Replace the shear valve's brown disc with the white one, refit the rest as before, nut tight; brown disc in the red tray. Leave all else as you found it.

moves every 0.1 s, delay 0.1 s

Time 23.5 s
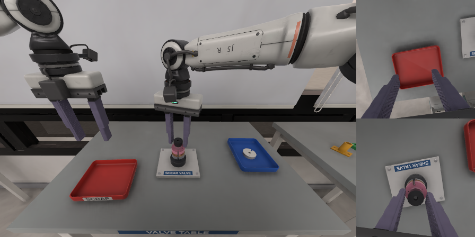C531 R500570328500600500410500543041e562497286 L441555316500600500600500499065e389497263

R500500500501554500500e492487490
R500500500500553500500
R500500500500553500500
R500500500500553500500
R500500500500549500500
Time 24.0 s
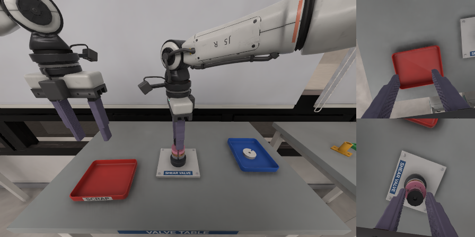C531 R500570328500600500490500600041e557491281 L441555316500600500600500499065e389497263

R500500500500530500500
R500500500500510500500
hold
R500500500500500500460
hold
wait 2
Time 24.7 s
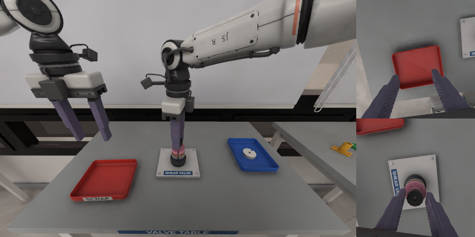C531 R500570328500600500528500596041e555489279 L441555316500600500600500499065e389497263

R500500500
hold
R500500501500496500500
R500499501500477500500
R500499501500457500500e508505505
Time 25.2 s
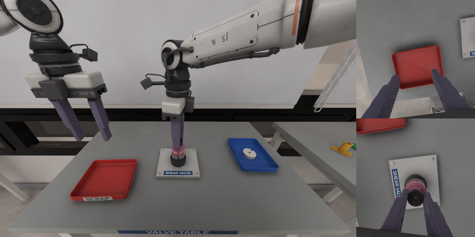C531 R500570328500600500525500597031e555489279 L441554316500600500600500499065e389497263

R500498501500448500500
R500498501500446500500
R500498501500446500500
R500498501500447500500
R500498501499447500500
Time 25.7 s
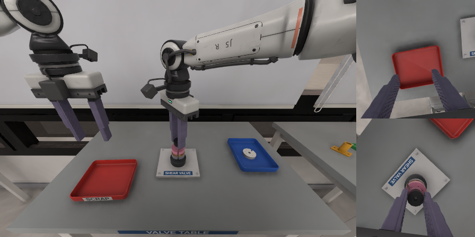C531 R500570328500600501437500578031e560494284 L441555316500600500600500499065e389497263

R500498501499446500500
R500498501500446500500
R500498501500446500500e504508505
R500498501500446500500
R500498501500447500500
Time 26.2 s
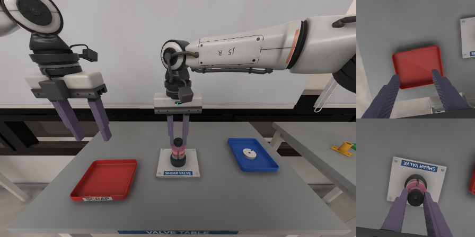C531 R500570328500600500401500486031e563500288 L441555316500600500600500499065e389497263

R500498501500447500500
R500498501500447500500
R500498501500447500500
R500498501500446500500
R500498501500446500500e500506503
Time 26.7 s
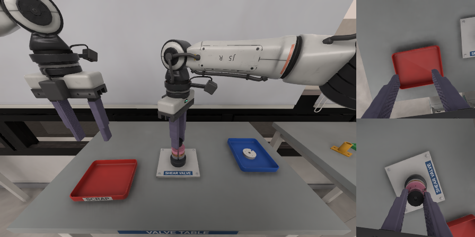C531 R500570328500600500461500408031e565506291 L441555316500600500600500499065e389497263

R500498501500447500500
R500498501500447500500
R500498501500447499500
R500498501500447499500
R500498501500446500500
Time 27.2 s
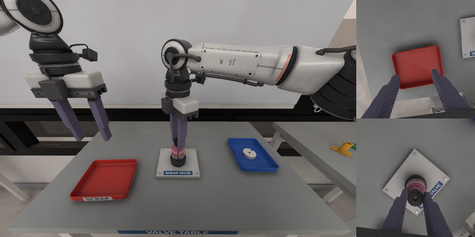C531 R500570328500600501558500419031e566511293 L441554316500600500600500499065e389497263

R500498500500446500500
R500498500500447499500e498504502
R500498501500447499500
R500498501500446499500
R500498501500447499500
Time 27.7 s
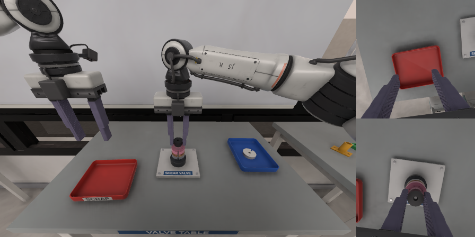C531 R500570328500600501600500508031e567515295 L441555316500600500600500499065e389497263

R500498501500451499500
R500498501500469499500
hold
hold
R500498501501500500500
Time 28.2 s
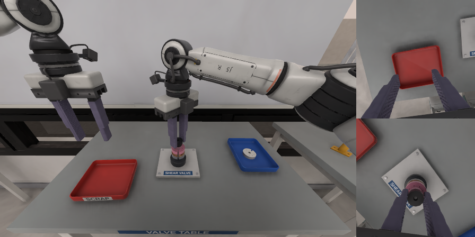C531 R500570328500600500572500569031e566518296 L441555316500600500600500499065e389497263

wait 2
R500498501500500500511
hold
R500498501501501500500
hold
R500499499
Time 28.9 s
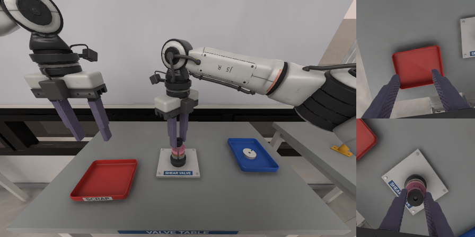C531 R500570328500600500572500570041e566518296 L441555316500600500600500499065e389497263

hold
R500500500500504500500
R500500500500523500500
R500500500500543500500e500492497
R500501500500551500500
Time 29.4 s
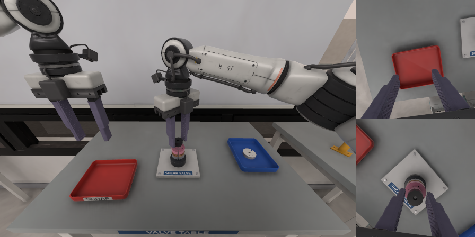C531 R500569328500600501582500558042e566517296 L441555316500600500600500499065e389497263

R500500500500553500500
R500500499500554500500
R499500499500554501500
R500500500500553501500e500491497
R500500500500553500500
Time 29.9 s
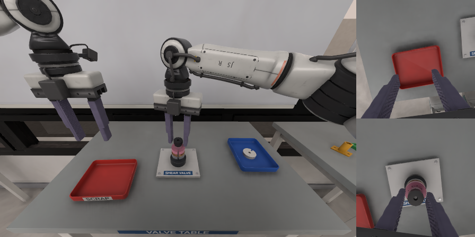C531 R500570328500600501592500461042e566513294 L441554316500600500600500499065e389497263

R500500500500553500500
R500501500500553500500
R500500500500554500500
R500500500501554500500e499489495
R500500500501553500500
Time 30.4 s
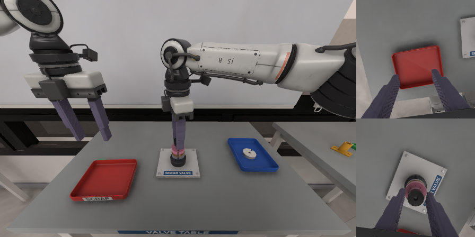C531 R500570328501600500514500401042e565509293 L441555316500600500600500499065e389497263

R500500500500553501500
R500500500500553501500
R500500500500553500500e497489494
R500500500500553500500
R500500501501554500500
